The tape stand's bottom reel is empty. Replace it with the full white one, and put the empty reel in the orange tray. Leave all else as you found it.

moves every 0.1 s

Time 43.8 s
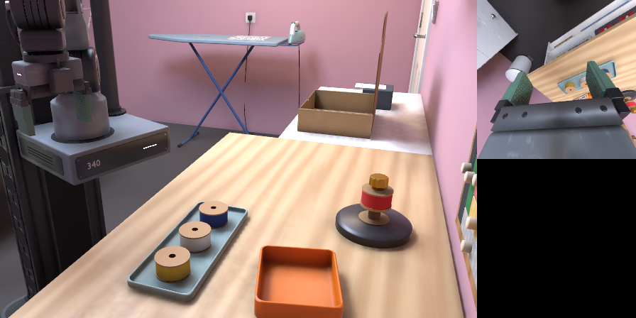C522 R420555430500600499565501576094e401470505

hold
B503500505
B512500517
B525501535
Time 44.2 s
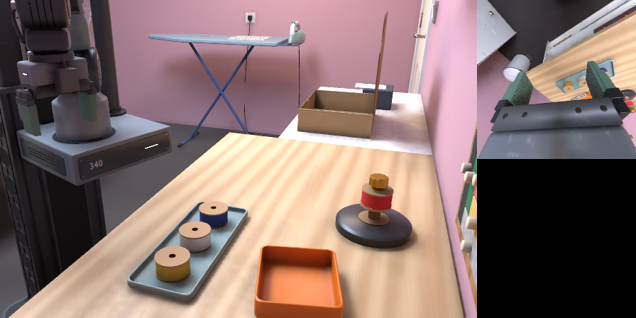C522 R425555429500600499563500577094e403470504

B537502552
R502500500 B545503564
R502500500 B549503569
B550503569
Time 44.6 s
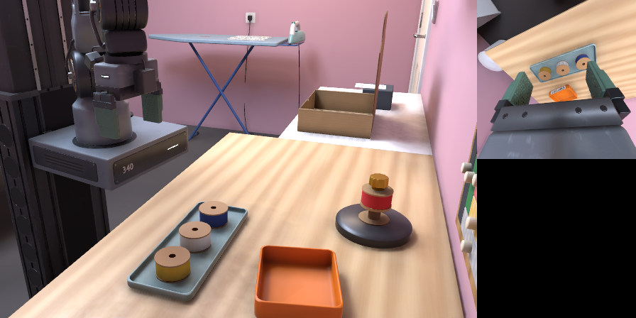C522 R458555427500600499548500588094e421470497

B547503565
B541502556
B531502543
B520501526
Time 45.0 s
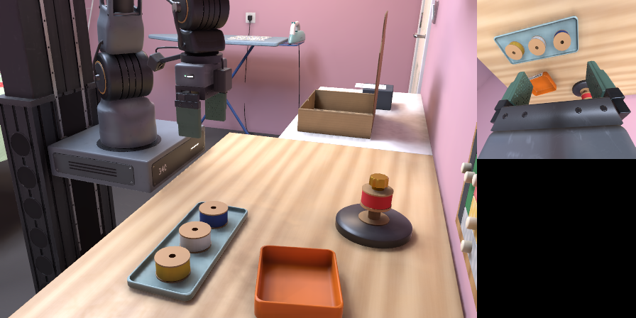C522 R486555430500600499534501594094e440470493

R498500500
hold
hold
hold
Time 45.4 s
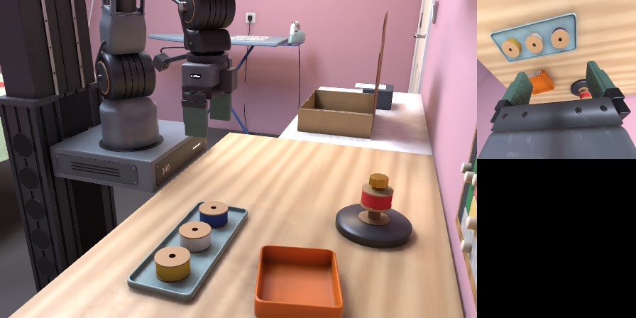C522 R487555430500600499534500594094e442470493

R500500500
hold
hold
hold
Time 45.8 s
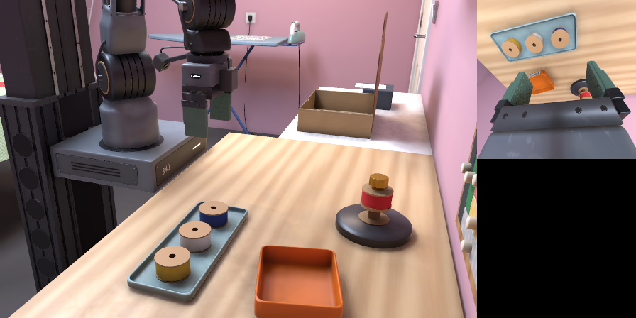C522 R487555430500600499533500594094e442470493

R514501501500513500500
R530503501500528500500
R545505501500541500500
R553505502500549500500
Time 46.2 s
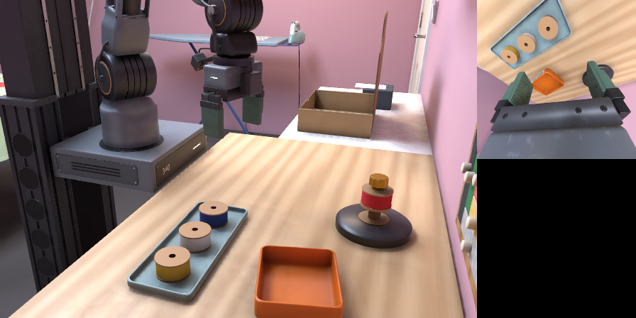C522 R500556430500600499570500572094e447472489

R557505503500553500500
R559505503500554500500
R559506501500552500500
R559506501500548500500
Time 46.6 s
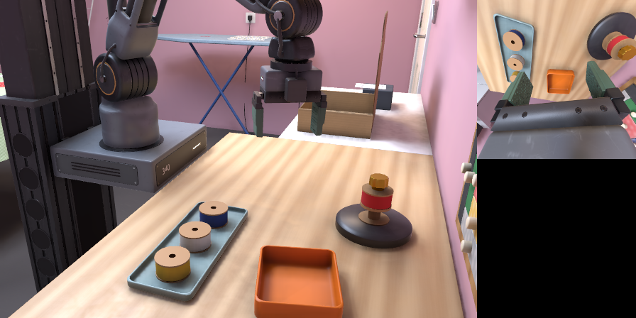C522 R524558431499600500600501505094e461478482

R558507502500544499500
R558508502499543499500
R557511502499546500500
R554514502500550500500
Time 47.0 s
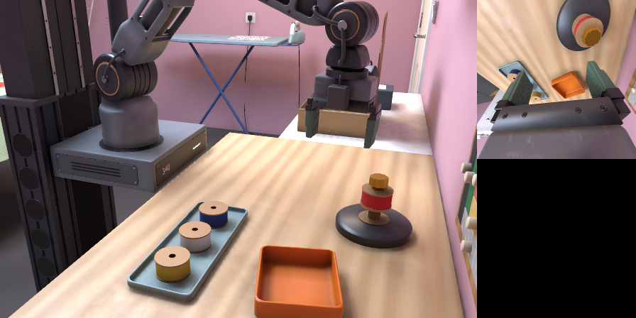C522 R548562432499600500583501444094e477490477

R546517501500554499500
R536519501499555499500
R524520501499552500500
R514518500499546500500
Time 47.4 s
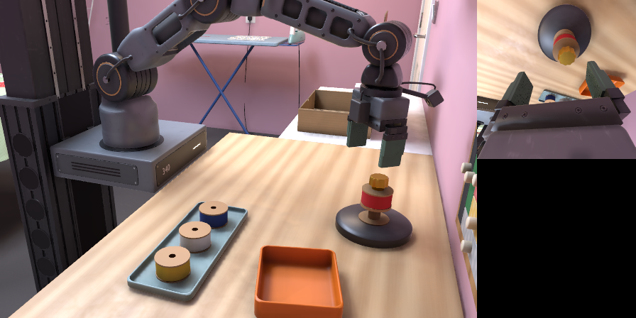C522 R561570433499600500522500402094e489503474

R506511499500529499500
R502504499500512499500
R500500500
hold
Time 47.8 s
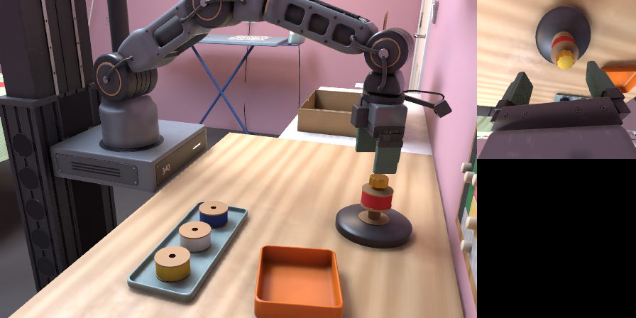C522 R562571432500600500504500400094e490505473

hold
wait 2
R503508491500503500460
R506517485500507500460
R505525487500506500460
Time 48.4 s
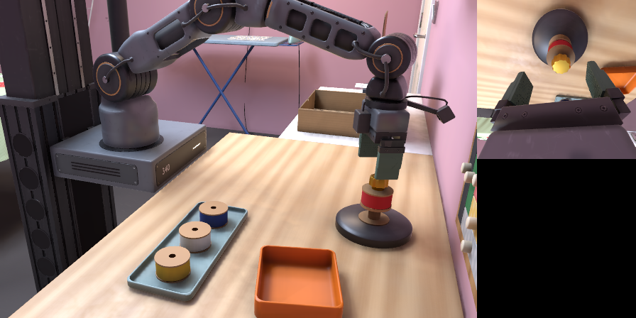C522 R563575429500600500500500400093e492509471

R502525495500502500460
R500516500500500500467
hold
hold
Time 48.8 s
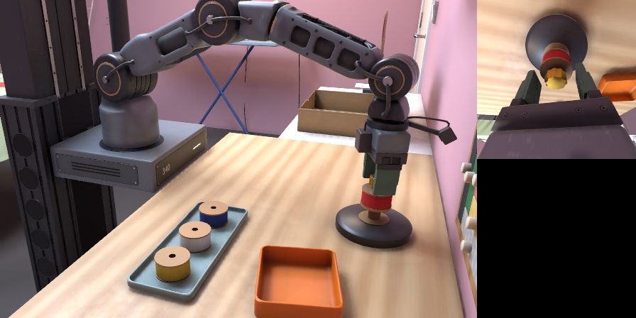C522 R564582428500600500498500400057e493513470

hold
hold
R500500500
hold
hold
R500500500500500500474
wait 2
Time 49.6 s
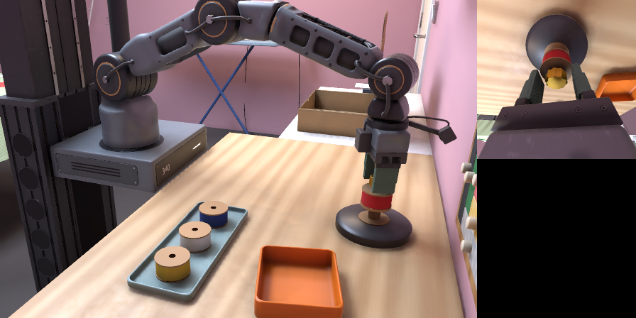C522 R564581428500600500498500400049e493512470

hold
hold
hold
hold
hold
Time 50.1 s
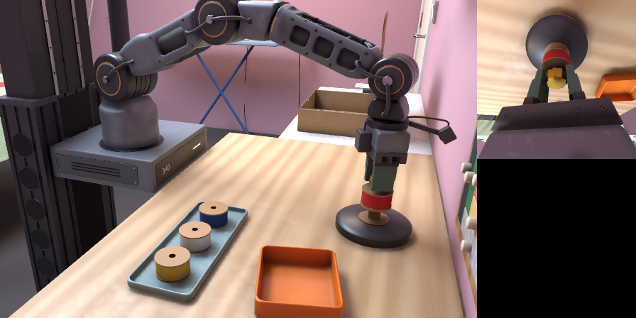C522 R564581428500600500498500400032e493512470

R500500500500492500500
R500500500500478500490
R500500500500462500500
R500500500500451500500
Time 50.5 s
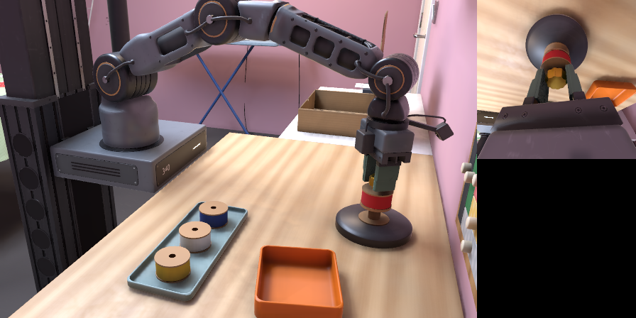C522 R564581428500600500525500403032e493512470

R500500500500445500500
R500499500501442499500
R500499500501442500500
R500499500501443500500
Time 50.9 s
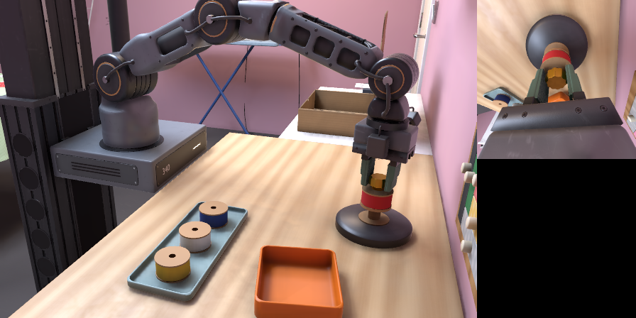C522 R564581428500600500587500451032e493512470

R500499501501443500500
R500499501501443500500
R500499501501443500500
R500499501501443500500
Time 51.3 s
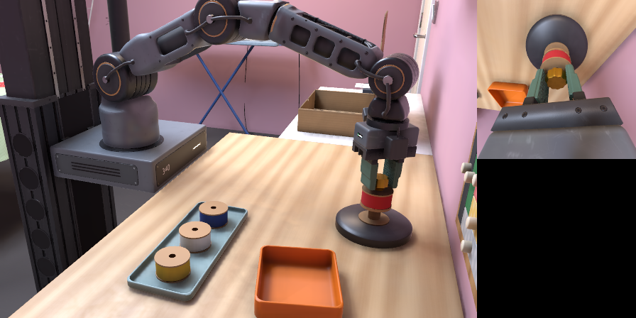C522 R564581428500600499595500530032e493512470

R500499501501442500500
R499499501501442500500
R499498500501443500500
R500498501501443500500
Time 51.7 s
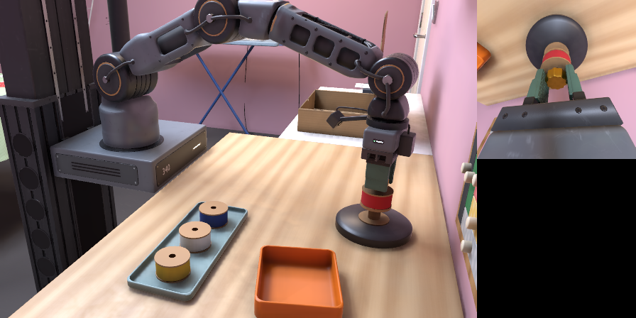C522 R564581428500600499543501590032e493512470

R499498500501443500500
R499498500501443500500
R499498500501443500500
R499498500501443500500
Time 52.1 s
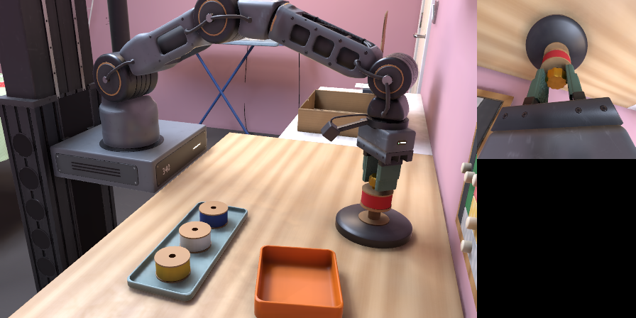C522 R564581428501600499464501593032e493512470

R499498500501443500500
R499498500501443501500
R499498500501443501500
R500497500501443500500
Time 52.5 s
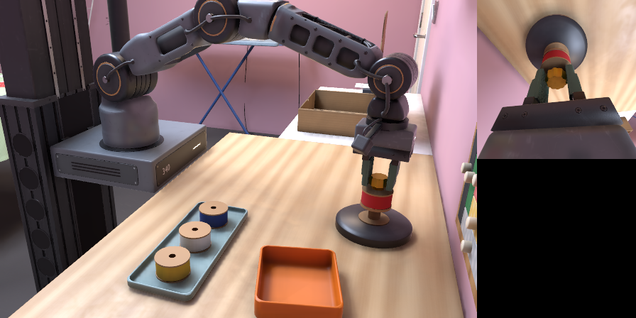C522 R564581428501600500407501538032e493512470

R500497499501443500500
R500497499500442500500
R500497499500448500500
R500497499500460500500
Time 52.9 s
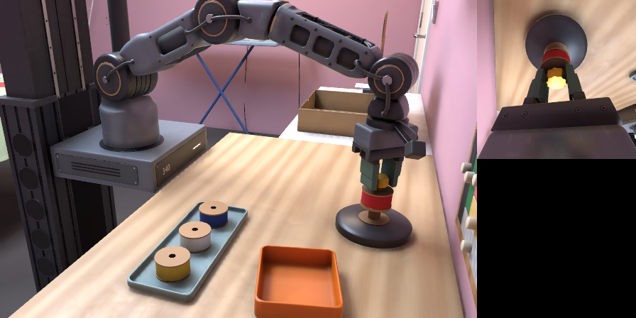C522 R564581428500600500408500460032e493512470

R500497499500474500500
R500497499500488500500
hold
hold
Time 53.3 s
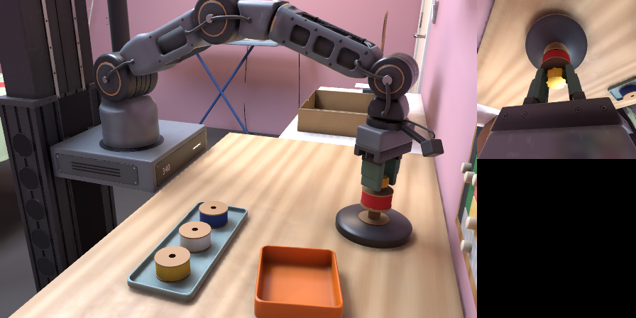C522 R564581428500600500420500440032e493512470

R500497500500500500511
hold
hold
hold
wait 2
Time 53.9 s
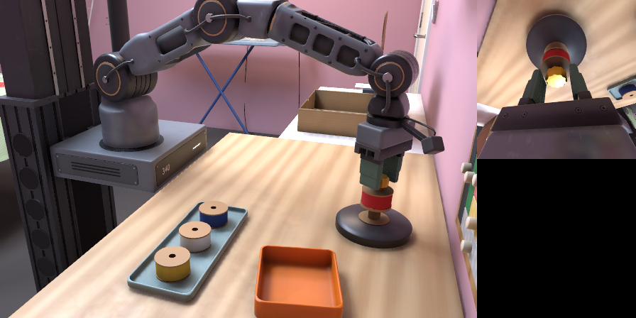C522 R564580428500600500420500440043e493512470

R501502501500503500500
R500501501500515500500
R500501500500530500500
R500500500500544501500
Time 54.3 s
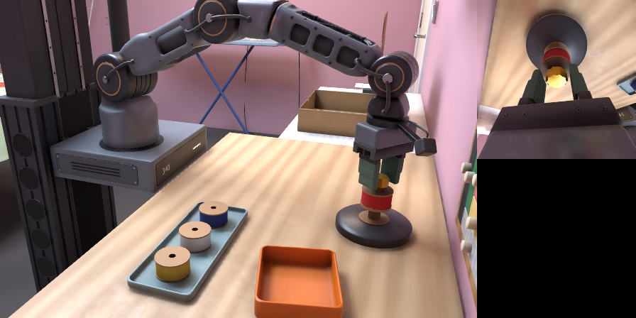C522 R564580428500600500409500458043e493512470

R500500500500553501500
R500500500500557500500
R500500500500558500500
R500500500500558500500
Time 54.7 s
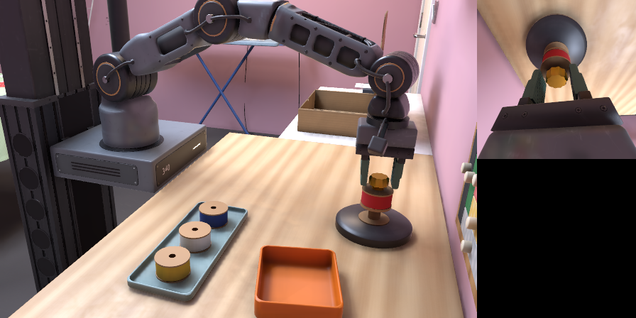C522 R564580428500600500406500535043e493512470

R500501500500558501500
R499501500500558501500
R500501499499558500500
R500500500499558500500
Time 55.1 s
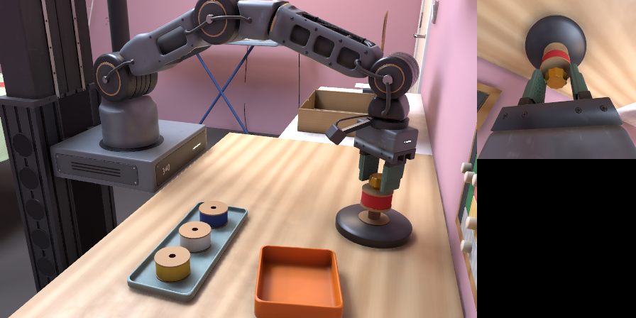C522 R564581428500600500462500593043e493512470

R500499500500558500500
R500500500500557500500
R500500500500558500500
R500501500500558501500
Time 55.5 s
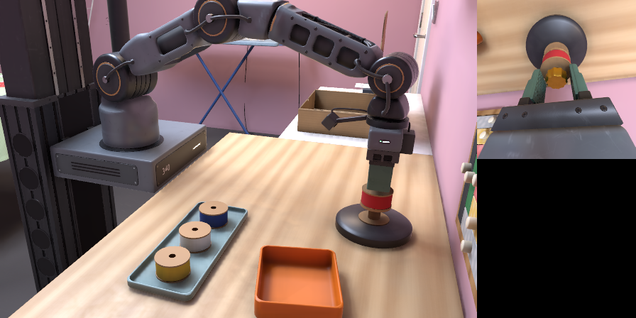C522 R564581428500600500542500591043e493512470

R500500500500558501500
R500500500500558500500
R500500500500558500500
R500500500500558500500
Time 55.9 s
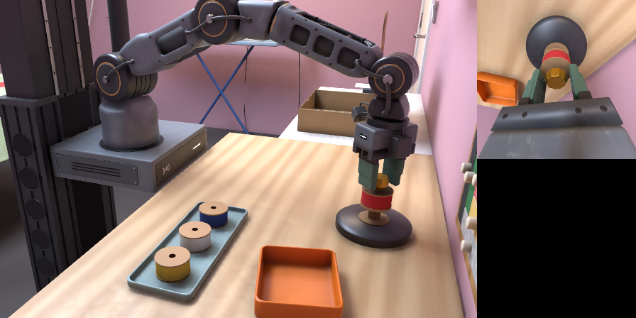C522 R564581428500600500595500530043e493512470

R500501500500558500500
R500500500499558500500
R500500500499558500500
R500500500500557500500
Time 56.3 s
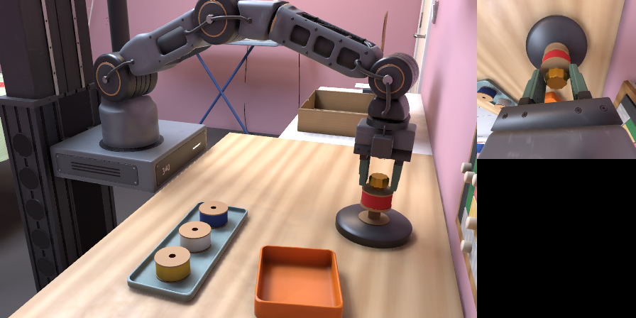C522 R564581428500600500587500450043e493512470

R500500500500556500500
R500500500500546501500
R500500500500534500500
R500500500500518500500
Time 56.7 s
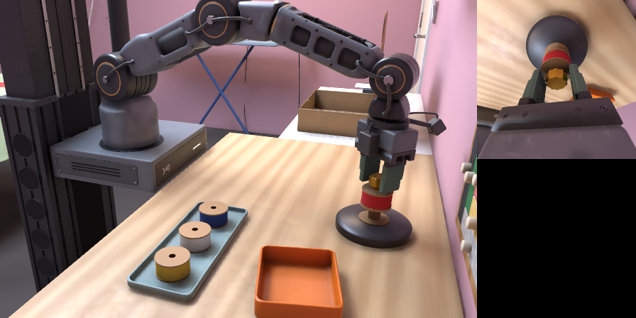C522 R564581428500600500538500407043e493513470

R500500500500507500500
hold
hold
R499499500500500500483
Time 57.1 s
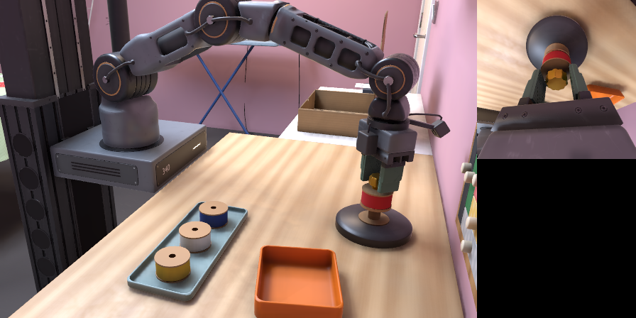C522 R564581428500600500532500405043e493513470

hold
R500500500
hold
hold
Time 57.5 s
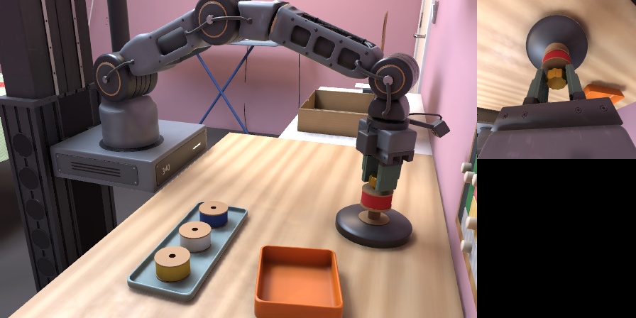C522 R564581428500600500532500405032e493513470

hold
R500500500500497500500
R500500500500485500500
R500500500500470500490
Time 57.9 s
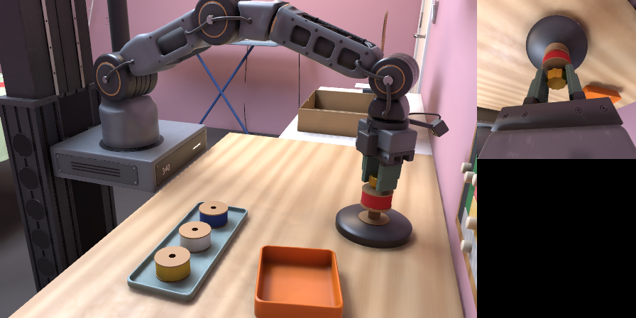C522 R564581428500600500539500408032e493513470

R500500500500456500500
R500500500500447500500
R500499500501443500500
R500499500501442500500
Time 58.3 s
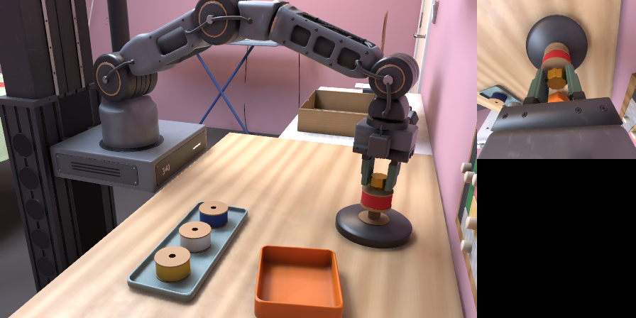C522 R564581428500600500590500456032e493512470

R500499500501442499500
R500499500501442500500
R500499500501442500500
R500499500501442500500
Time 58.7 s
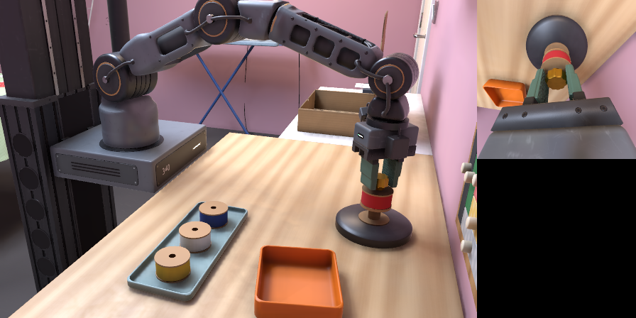C522 R564581428500600499593500536032e493512470

R500499500501442500500
R500498500501442500500
R500498500501442500500
R500498500501442500500
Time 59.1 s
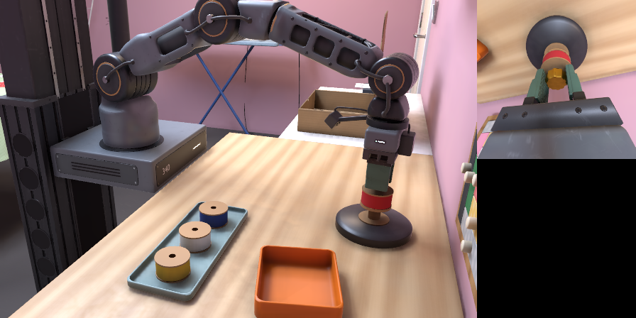C522 R564581428500600500536500593032e493512470

R500498500501443500500
R500498500501442500500
R500498500501442500500
R500498500501442500500
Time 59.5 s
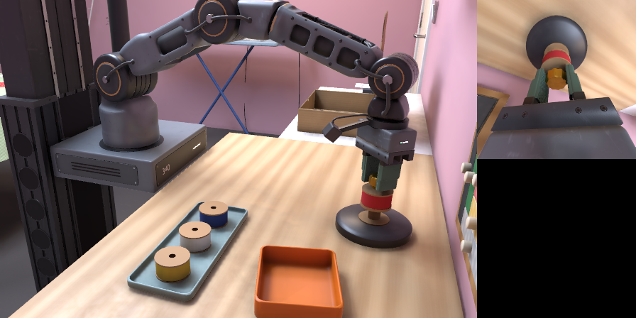C522 R564581428500600499456501590032e493512470

R500498500501442500500
R500498500501442500500
R500497501501442500500
R500497501501442500500
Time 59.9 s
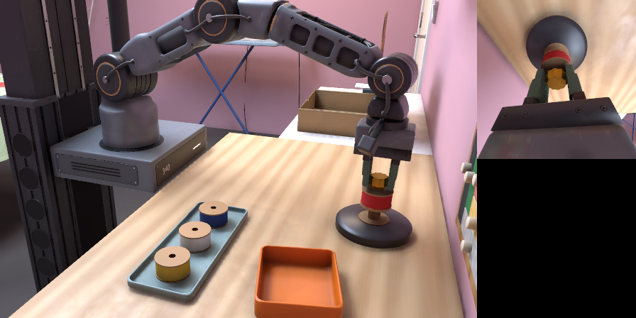C522 R564581428500600499404501529032e493512471

R500497501501442500500
R500497500501444500500
R500497500501454501500
R500497501501466501500
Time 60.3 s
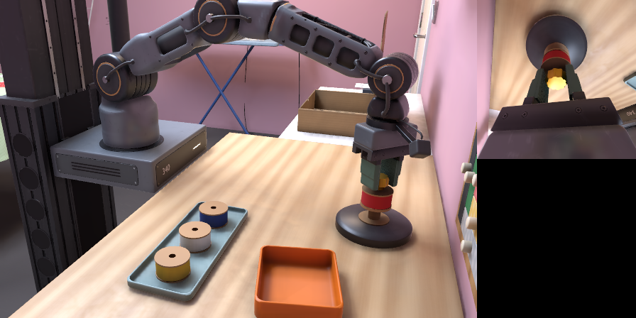C522 R564581428500600500411500455032e493512470

R500497501500481500500
R500497501500493500500
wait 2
R500497501500500500511
hold
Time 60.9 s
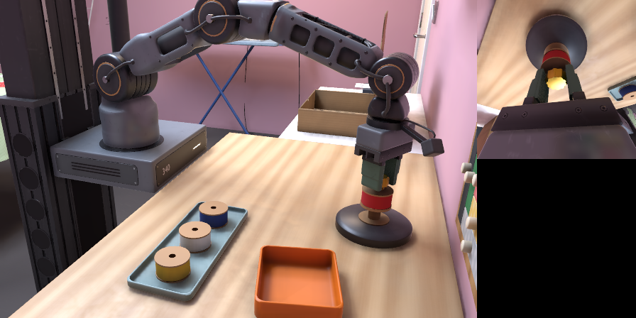C522 R564581428500600500420500440032e493512470

hold
hold
hold
hold
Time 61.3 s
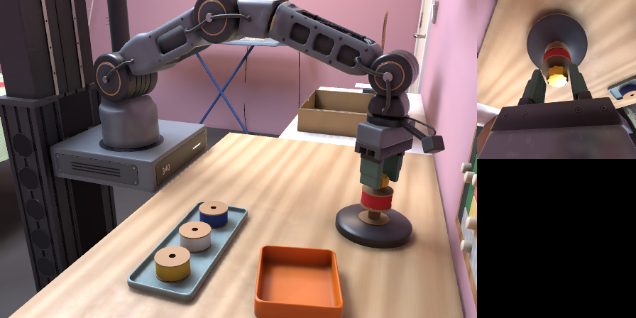C522 R564580428500600500420500440043e493512471

R499501499500508501500
R499501499500523500500
R500501499500538500500
R500501500500549500500
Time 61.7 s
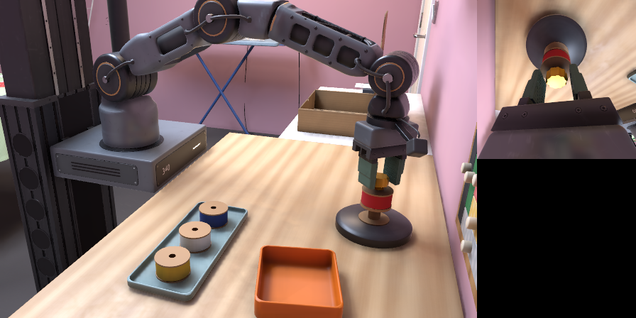C522 R564580428500600500403500474043e493512470

R500500500500555500500
R500500500500557500500
R500500500500558500500
R500500500500558501500
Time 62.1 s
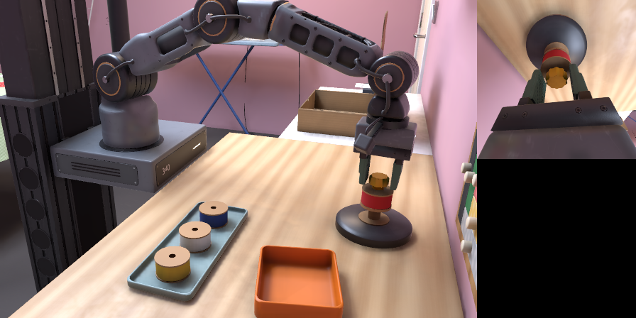C522 R564581428500600500415500553043e493512470

R500500500500558501500
R500500500500558500500
R500501500500558500500
R500500500500558500500
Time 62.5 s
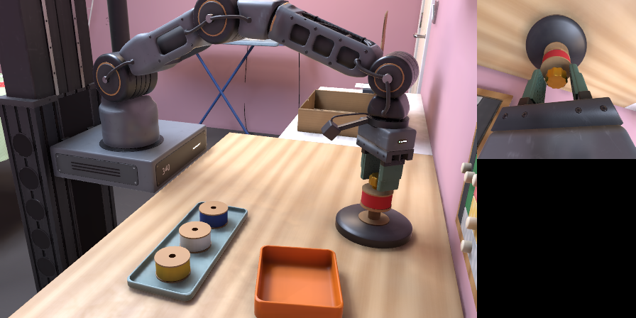C522 R564581428500600500482500598043e493512470

R500500500500558501500
R500500500500558501500
R500501500500558500500
R500501500499557500500
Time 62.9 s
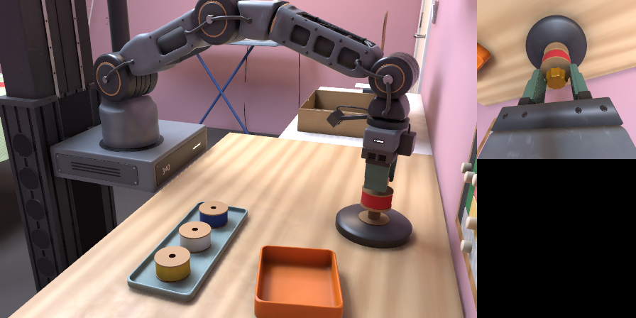C522 R564581428500600500560500580043e493512470

R500500500499557500500
R500500501500558500500
R500500500500558500500
R500500500500558500500
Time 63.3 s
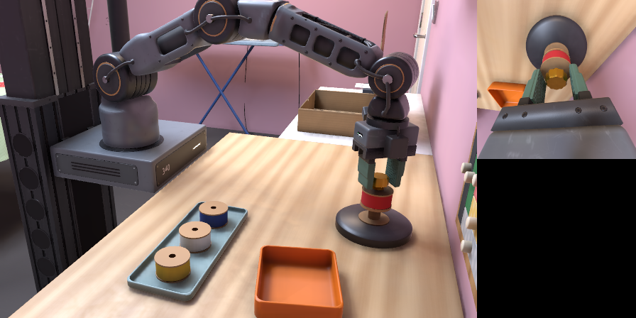C522 R564581428500600500599500510043e493512470

R500500500500558500500
R500500500500558500500
R500500500500558501500
R500500500500558501500
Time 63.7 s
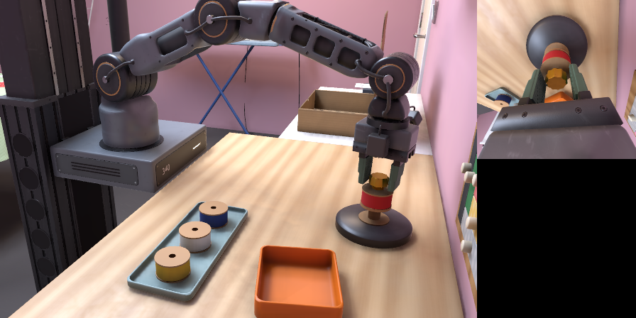C522 R564581428499600500575500433043e493513470

R500500500500552500500
R500500500500540500500
R500500500500526500500
R500500500500512500500
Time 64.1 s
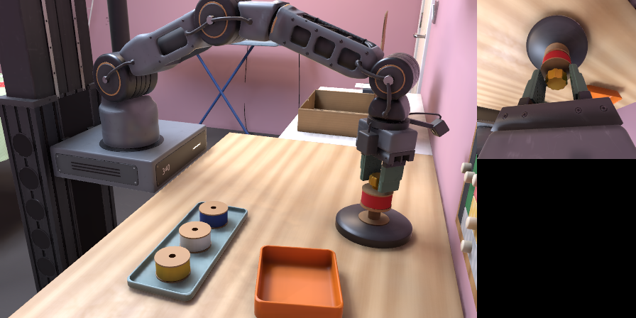C522 R564581428500600500533501405043e493513470

hold
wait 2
R500500500500500500483
hold
hold
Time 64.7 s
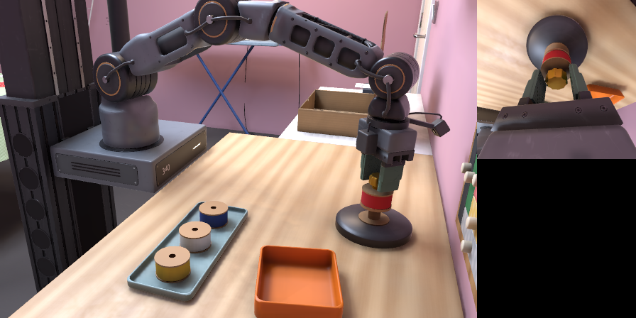C522 R564581428500600500532500405042e493513470

hold
hold
hold
R500500500500492500500
